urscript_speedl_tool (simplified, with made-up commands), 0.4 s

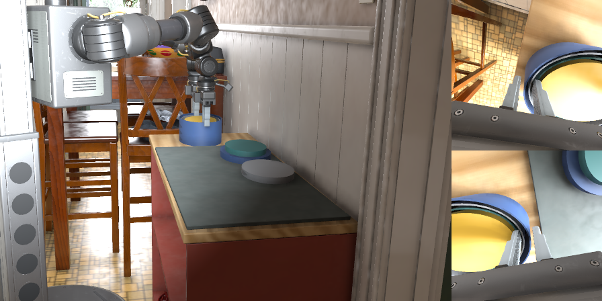R -65 360 1933, 1 100 -1, 23 -1 -97, 22. L -115 360 2138, -1 100 1, 24 1 -97, 22. Base. Camera 451, 1 23 97, 100 -2 0

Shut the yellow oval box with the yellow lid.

right: speedl(in_tool([0.000, 0.013, 0.000, 0.00, 0.00, 0.00]), a=5)
right: rq_move(201)
left: speedl(in_tool([0.000, -0.012, 0.000, 0.00, 0.00, 0.00]), a=5)
left: rq_move(201)
set_base([0.000, 0.000, 0.000])
